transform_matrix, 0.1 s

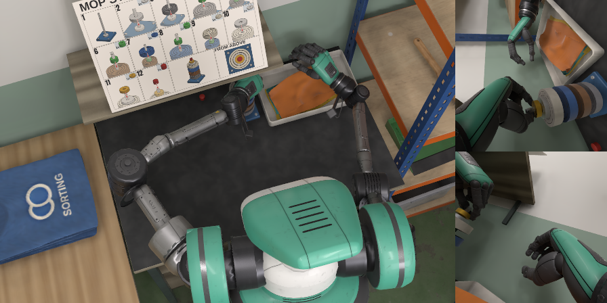R 711 -119 133, 62 71 -34, 27 21 94, 20, tips 15 29 124, 21 64 125, 4 65 125, -12 64 122, -28 67 109. L 635 56 169, 68 29 -67, -40 91 -2, 0, tips 8 -41 120, 16 -62 124, 6 -45 63, -10 -43 56, -22 -42 51. Base. Camera -277 143 1709, 41 -1 -91, -12 -99 -4
right matrix: -0.740 0.272 0.615 0.711 0.670 0.211 0.712 -0.119 0.064 0.939 -0.339 0.133; gripper: 0.020; thumb: 0.015 0.029 0.124; index: 0.021 0.064 0.125; middle: 0.004 0.065 0.125; ring: -0.012 0.064 0.122; little: -0.028 0.067 0.109
left matrix: -0.607 -0.404 0.684 0.635 -0.284 0.914 0.289 0.056 -0.743 -0.019 -0.669 0.169; gripper: 0.000; thumb: 0.008 -0.041 0.120; index: 0.016 -0.062 0.124; middle: 0.006 -0.045 0.063; ring: -0.010 -0.043 0.056; little: -0.022 -0.042 0.051
base: 0.000 0.000 0.000

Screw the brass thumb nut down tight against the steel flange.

right matrix: -0.740 0.271 0.616 0.710 0.670 0.211 0.712 -0.119 0.063 0.939 -0.338 0.134; thumb: 0.015 0.029 0.125; ring: -0.012 0.065 0.122
left matrix: -0.607 -0.405 0.684 0.634 -0.284 0.914 0.290 0.055 -0.742 -0.019 -0.670 0.169; thumb: 0.017 -0.062 0.111; index: 0.021 -0.033 0.110; middle: 0.006 -0.045 0.064; little: -0.021 -0.042 0.051
